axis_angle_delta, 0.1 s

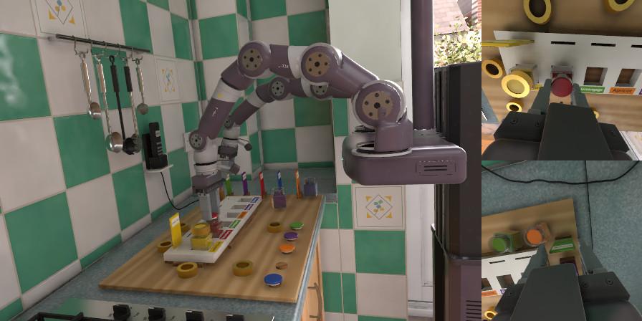R 647 -358 124, 22 0 -98, 0 -100 0, 62. L 534 114 110, 1 0 -100, -14 -99 0, 40. Base. Camera 122 1064 443, 30 -94 -18, -95 -29 -10

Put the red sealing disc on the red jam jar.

right position: 0.0 -0.1 -0.9; rotation: 0.40 -0.48 -0.78 0.2
left position: -0.1 0.0 -0.3; rotation: -0.17 -0.96 -0.23 0.1; gripper: 3.1
base: 0.0 0.0 0.0
